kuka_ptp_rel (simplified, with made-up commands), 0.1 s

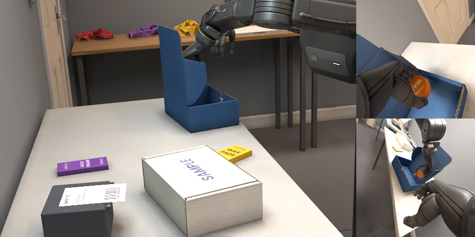R joints 109 126 -88 141 110 -70 -19, 278 -359 953, 7 5 -100, 82 57 9, 53, tips 12 7 104, 18 72 105, 3 73 105, -10 73 102, -23 72 91. L joints 105 -10 -100 84 71 -64 73, 460 -222 919, 0 0 -100, -87 50 0, 51, tips 13 -7 105, 17 -70 105, 4 -70 106, -11 -65 102, -23 -67 91. Torso joints 609. Base. Camera 998 1267 1270, -30 -91 -29, -94 33 -7

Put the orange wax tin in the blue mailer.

R: PTP_REL {A1 -0.07, A2 0.24, A3 -0.40, A4 0.12, A5 -0.24, A6 0.28, A7 -0.24}
L: PTP_REL {A1 -4.24, A2 0.17, A3 0.82, A4 -0.11, A5 -4.26, A6 -1.18, A7 -0.10}
L: GRIP(35.9)
SET_torso({t1 2.1})
